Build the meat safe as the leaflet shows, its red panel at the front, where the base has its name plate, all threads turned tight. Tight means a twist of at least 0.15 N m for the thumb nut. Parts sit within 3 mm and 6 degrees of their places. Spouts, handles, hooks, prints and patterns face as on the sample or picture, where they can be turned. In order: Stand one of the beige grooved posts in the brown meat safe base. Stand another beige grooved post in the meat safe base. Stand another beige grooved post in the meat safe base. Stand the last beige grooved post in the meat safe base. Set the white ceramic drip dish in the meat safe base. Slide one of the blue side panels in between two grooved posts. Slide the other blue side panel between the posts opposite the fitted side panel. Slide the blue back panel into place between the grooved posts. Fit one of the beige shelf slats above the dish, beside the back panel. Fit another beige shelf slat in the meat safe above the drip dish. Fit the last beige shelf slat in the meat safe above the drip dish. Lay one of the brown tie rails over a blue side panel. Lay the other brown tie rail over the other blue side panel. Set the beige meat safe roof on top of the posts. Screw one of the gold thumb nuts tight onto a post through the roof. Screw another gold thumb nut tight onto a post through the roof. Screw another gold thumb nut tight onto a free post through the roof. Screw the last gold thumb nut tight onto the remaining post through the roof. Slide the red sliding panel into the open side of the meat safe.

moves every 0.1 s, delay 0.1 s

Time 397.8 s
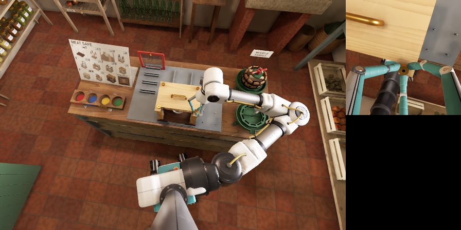C569 R532713337487599490590507457016t500486699i513508699m488507699e624657309

Rt500507498i490494497m510494497
Rt500506498i491495497m509495497
R499499499t500507498i490494497m510495497
Rt500508498m511494496
hold
Ri490494496
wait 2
Rt500506498i493496497m508496497
Rt500502499i498499499m502499499
Rt500499500i501500500m499500500
Rt500498500i501501500m499501500
Rt500498500i501501500m498501500
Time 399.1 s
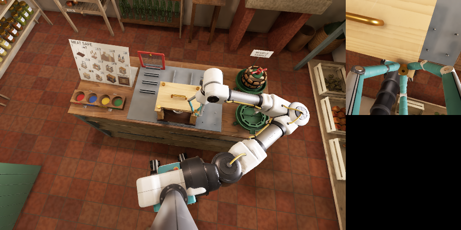C569 R532714337487599490590507457020t500484699i514508698m486508699e625657309

Rt500498500i502501500m498501500
Rt500494500i505502500m496502500
Ri504502501m496502500
hold
Ri501501501
R499499498501500499500m499501500
R498499498503500496500
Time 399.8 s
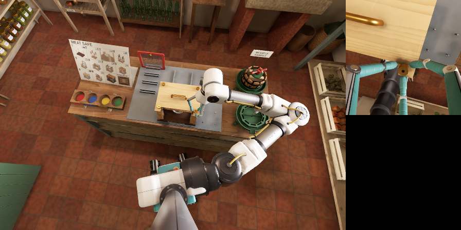C569 R532714337487599490590507457032t500478699i519511699m481511699e625657309

R498498498504500495500
R497498499504500495500
hold
hold
hold
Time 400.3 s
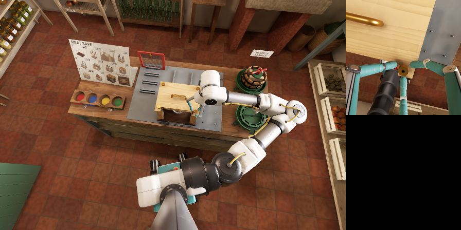C569 R532714337492599494590505457033t500478699i519511699m480512699e623657311

hold
Rt500502500i498499500m502499500
Rt500504500i496498500m503498500
Rm503498500
Rt500504500i496498500m503498500
Rt500504500i497498500m503498500
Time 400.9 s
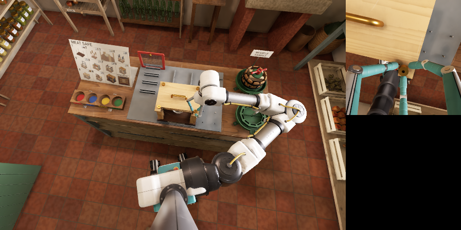C569 R532714337492600495590505457025t500481699i516509699m483510699e622657311

Ri497498500m503498500
Rt500501500i499499500m501499500
Rt500504499i494496498m506497498
Rt500507497i490494496m510494496
hold
R499499498499505499500t500507498i489494497m511494497
R499499498498524498500i489494496e503497497
R499499498496546497500t500508498
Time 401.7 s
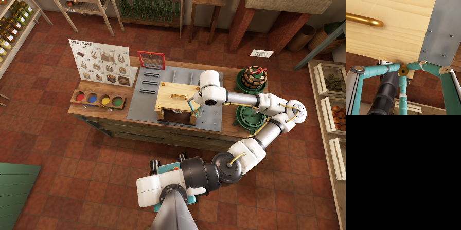C569 R532714337493600495590504456017t500486698i513507699m486507699e622657311

R499499498495562497500i488494496m511494496
R499499498495570496500e503495496
R499499498495573496500i487494495
R498499498495574496500t500509497i486494495
R498499499495574496500m511493496e505495495
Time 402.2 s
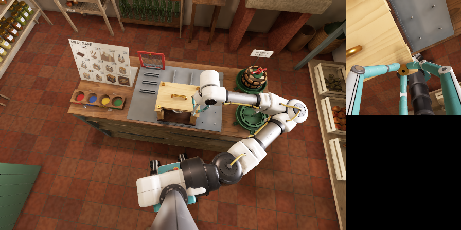C569 R532714337493600494535497406016t500486699i513506699m487508699e623656311

R498499499494575496500i485494495
R498499499494575496500t500510497i483494494m512492495e503491496
R498499499494575496500m512491495
R497499499494574496500
R497499499495574496500e504494496
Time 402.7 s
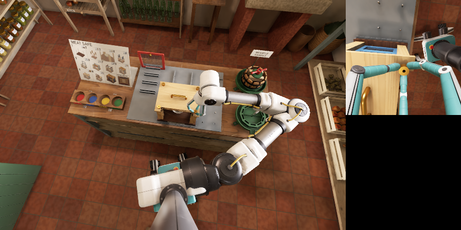C569 R532715337492600494439491421016t500486698i513507699m488507699e623654311

R497499499495574496500
R497499499495575496500e503491496
R497499499494575497500
R497499500494575497500
R497499500494575497500e504495495
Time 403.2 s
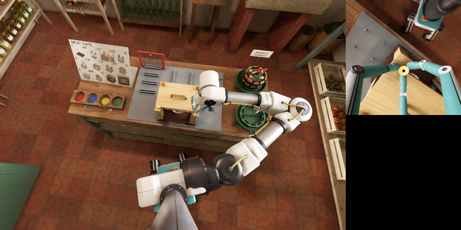C569 R532715337493600495401493511016t500486698i513506699m488506699e622651311

R498499500495574496500
R498499500495574496500e502493496
R498499500495574496500
R498499500495575496500
R498499500495575497500m512494496e504497495
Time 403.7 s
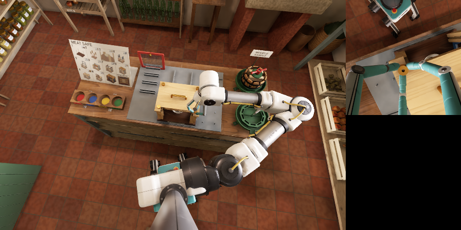C569 R532715337493600495447501585016t500485699i513506699m487506698e622649311

R498499500495575497500
R499499500495575497500
R499499500495575496500e503498496
R499499500494575496500t500512496i485493494m514495495
R499499499494574496500
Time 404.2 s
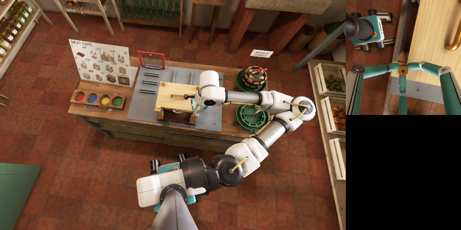C569 R532715337493600495553508584016t500485699i512507699m486506699e623648311

R499500499495569497500
R499499499497550498500
hold
hold
hold
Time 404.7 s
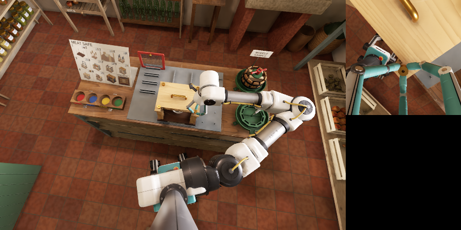C569 R532715337493600495598508519016t500486698i512507699m487507699e623648311

hold
hold
R498499499500498500500t500507498i489494496m510495497
R498499498500497500500t500502499i497498499m503499499
R500499498500495500500t500499500i501500500m499500500
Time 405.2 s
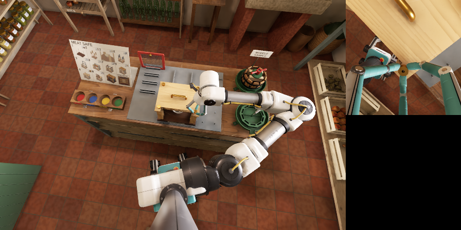C569 R532715337493600495598508517016t500486699i512507699m486507699e623648310

R500499498500492500500t500499500i501501500m499501500
R501499499501488500500t500498500i501501500m499501500
R501499499501486501500t500498500i502501500m498501500
R500499499501485501500t500495500i505503500m496502500
R500499499501484501500t500495500m496502500
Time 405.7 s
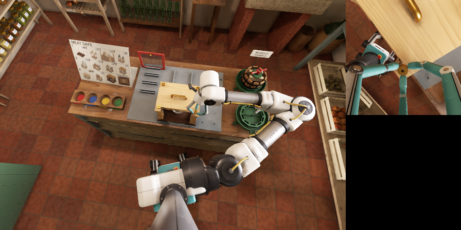C569 R533715337493600494595508530023t500482699i515509699m484509699e623648310

R499499499502484501500m498502500
R499499499502484501500
R499498499502484501500i501500500m499501500
R499498498501483501500
R499498499502469501500
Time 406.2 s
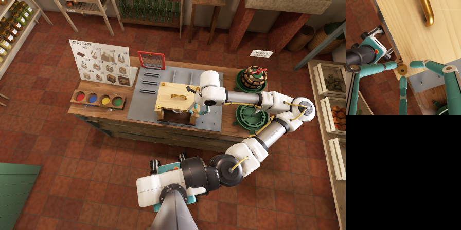C569 R533715337493600495587509548032t500478699i519511699m481511699e624649310

R499499499504451502500t500499501
R498499499505436503500
R498499499505429504500
R498499499505426504500
R499499499506424504500
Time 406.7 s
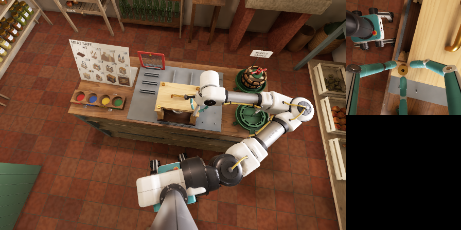C569 R533715337493600495532507594033t500477700i520511699m480511699e623650310

R499499498506424504500
R499499498506423504500
R499499498506424504500
R498499498506424504500
R498499498506424504500
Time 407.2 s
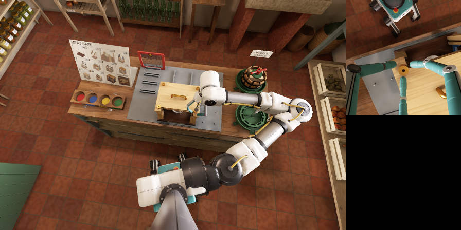C569 R532715337492600495435499576033t500477700i520511699m480511699e623652310

R499499498506423504500
R499499499506423504500
R499499498506424504500e504482495
R499499498506424504500
R499498498506423504500
